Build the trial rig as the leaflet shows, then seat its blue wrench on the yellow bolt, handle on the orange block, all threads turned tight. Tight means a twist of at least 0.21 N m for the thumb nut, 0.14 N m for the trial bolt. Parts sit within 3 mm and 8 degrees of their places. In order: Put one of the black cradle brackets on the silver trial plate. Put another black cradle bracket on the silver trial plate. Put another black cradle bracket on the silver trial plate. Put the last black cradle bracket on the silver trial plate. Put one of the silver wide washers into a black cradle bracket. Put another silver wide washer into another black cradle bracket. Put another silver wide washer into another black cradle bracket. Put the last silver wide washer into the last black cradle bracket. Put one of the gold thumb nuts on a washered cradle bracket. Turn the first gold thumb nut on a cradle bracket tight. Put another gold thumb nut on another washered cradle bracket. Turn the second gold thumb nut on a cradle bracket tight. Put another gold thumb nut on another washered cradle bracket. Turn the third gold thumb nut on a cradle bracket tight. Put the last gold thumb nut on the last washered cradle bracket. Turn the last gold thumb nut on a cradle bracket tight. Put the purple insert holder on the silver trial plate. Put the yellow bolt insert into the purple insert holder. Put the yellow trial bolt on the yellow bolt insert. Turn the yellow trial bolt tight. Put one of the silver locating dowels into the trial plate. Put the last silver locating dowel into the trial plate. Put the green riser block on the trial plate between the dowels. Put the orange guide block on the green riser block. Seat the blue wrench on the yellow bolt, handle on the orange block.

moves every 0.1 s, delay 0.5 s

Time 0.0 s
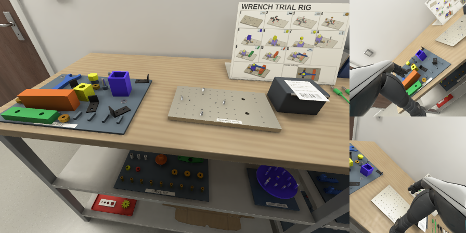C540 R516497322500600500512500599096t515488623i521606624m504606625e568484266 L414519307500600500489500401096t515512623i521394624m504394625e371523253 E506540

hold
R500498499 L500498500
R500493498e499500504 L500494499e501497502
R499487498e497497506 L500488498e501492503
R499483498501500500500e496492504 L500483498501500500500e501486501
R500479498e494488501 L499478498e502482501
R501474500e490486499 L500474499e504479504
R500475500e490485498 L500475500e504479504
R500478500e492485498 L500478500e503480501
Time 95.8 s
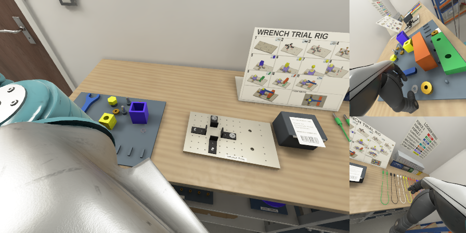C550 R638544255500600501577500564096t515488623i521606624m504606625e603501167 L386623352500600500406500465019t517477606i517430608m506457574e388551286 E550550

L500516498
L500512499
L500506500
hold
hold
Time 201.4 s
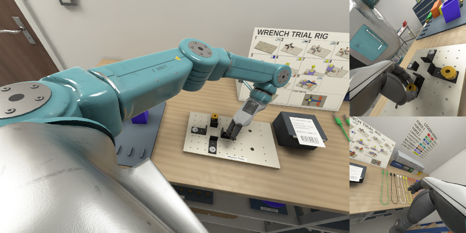C550 R638544255500600501577500564096t515488623i521606624m504606625e603501167 L555619332497600496564505576019t515471624i524437625m506437625e511552332 E550550

L500494500500461500500t500503500i500496500m500496500e468494525
L499494501500449500500e452494532
L499496501500444500500t500502499e442494532
L499498501500443499500t500501500i500499500m500498500e439494528
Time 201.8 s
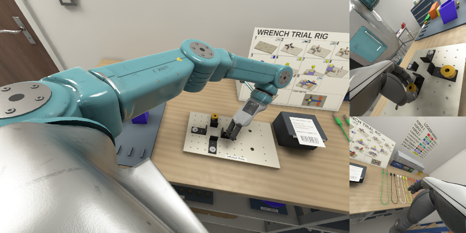C550 R638544255500600501577500564096t515488623i521606624m504606625e603501167 L555619332497600496565505576023t516474624i524436625m506436625e511552333 E550550

L500498500500443499500t500499500i500498500
L500498500499445499500e447488515
L500499500499451499500
L500500500500458499500
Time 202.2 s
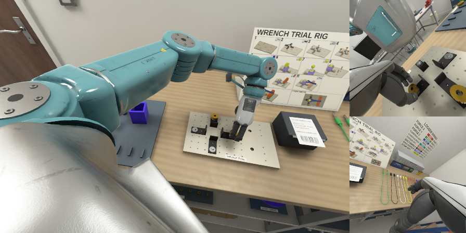C550 R638544255500600501577500564096t515488623i521606624m504606625e603501167 L554617332498600496510504599030t515477624i524432625m506432625e494549344 E550550

L500500500500465499500
L500499500500472499500e495475501
L500499500500478500500e500477500
L500499500500481500500e499487500
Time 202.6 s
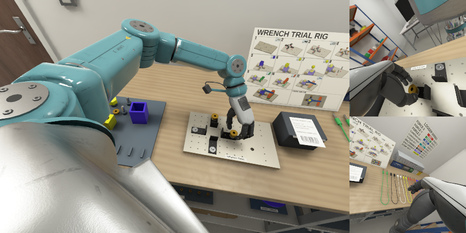C550 R638544255500600501577500564096t515488623i521606624m504606625e603501167 L554617332502600497435504576031t516477624i524430625m506430625e472544351 E550550

L500500499499483500500
L500500499499484500500e492507501
L500500500500480500500
L499501501501473500500
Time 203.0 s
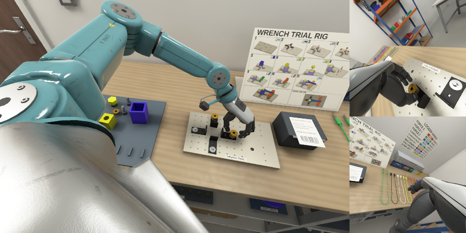C550 R638544255500600501577500564096t515488623i521606624m504606625e603501167 L554616332504600499408504538031t516476624i524430625m506430625e468535352 E550550

L501500501501466500500
L502499501500459499500
L501499500500452499500e519520497
L501499500501447499500
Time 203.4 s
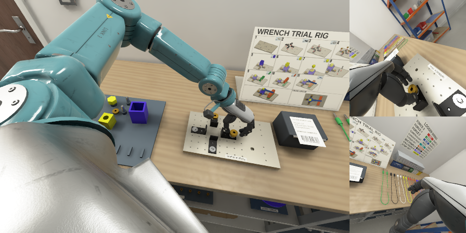C550 R638543255500600501577500564096t515488623i521606624m504606625e603501167 L554616331504600499401504514031t516476624i524430625m506430625e466537352 E550550

L501500500501444500500e547517490
L501501499500443500500e554513485
L501503499500443501500
L500505499501445501500e550512478
